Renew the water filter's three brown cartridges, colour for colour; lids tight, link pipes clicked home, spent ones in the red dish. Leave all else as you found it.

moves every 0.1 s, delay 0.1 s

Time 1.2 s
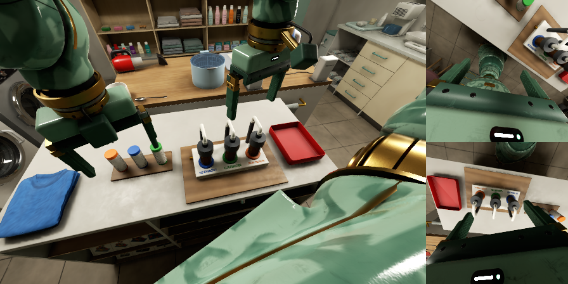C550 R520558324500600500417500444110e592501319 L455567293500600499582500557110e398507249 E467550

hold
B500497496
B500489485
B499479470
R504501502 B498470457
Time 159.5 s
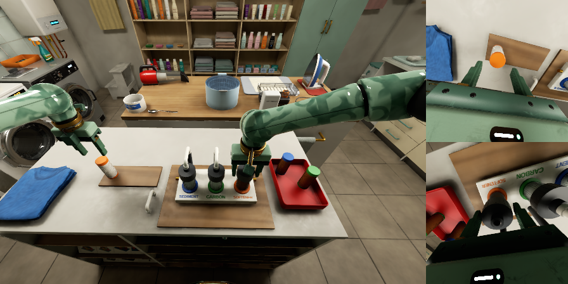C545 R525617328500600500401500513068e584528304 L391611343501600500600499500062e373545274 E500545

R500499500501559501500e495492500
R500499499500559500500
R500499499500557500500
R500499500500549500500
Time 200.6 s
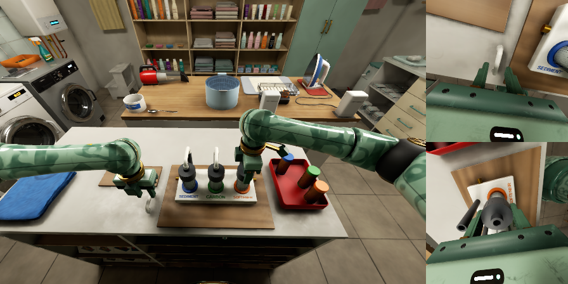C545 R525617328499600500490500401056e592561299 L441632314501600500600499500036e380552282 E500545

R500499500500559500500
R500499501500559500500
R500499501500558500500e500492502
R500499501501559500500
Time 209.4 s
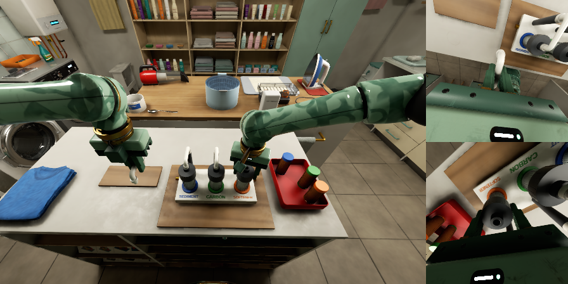C545 R525618328499600500408499540056e585529304 L447592313500600500600500500011e381530283 E500545

R500498500500559500500
R500498500500557500500
R498498500500550500500e475472499
R498498500500541500500e456455495
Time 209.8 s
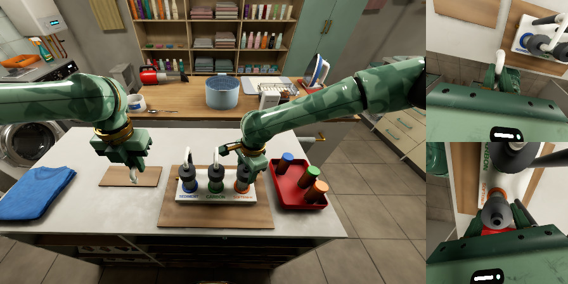C545 R525618328500600500468500595057e580522304 L447592313500600500600500500011e381530284 E500545

R499498501501527500500e461463494
R500497501501513500490
R500497501500504500490
R501497501500501500490
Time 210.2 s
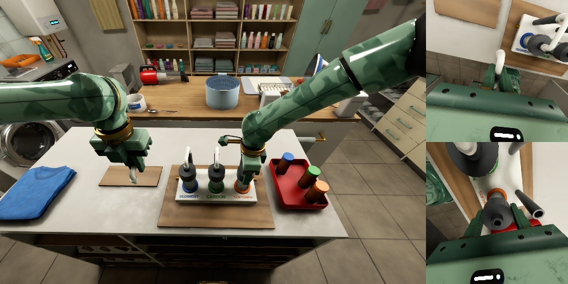C545 R525618328500600500506500600058e568510303 L447592313500600500600500500011e382530283 E500545

hold
hold
hold
hold
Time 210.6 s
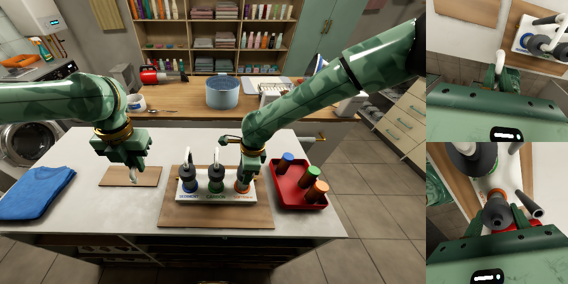C545 R525618328499600500506500600057e567510303 L447592313500600500600500500011e381530283 E500545

R501497501500501500511
hold
hold
R500500499
R500500499500491500500
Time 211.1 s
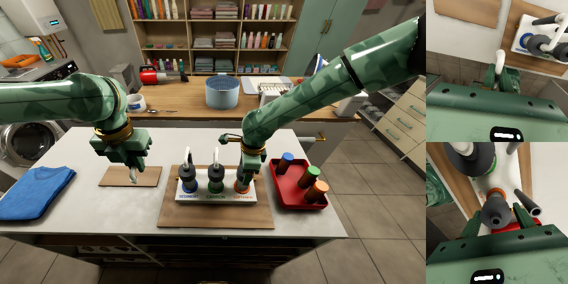C545 R525618328499600500507500600068e568510303 L447592313500600500600500500011e381530283 E500545

R500500499500474500500
R500500499500462500500
R500501499500458500500
R500500500500468500500e518516502
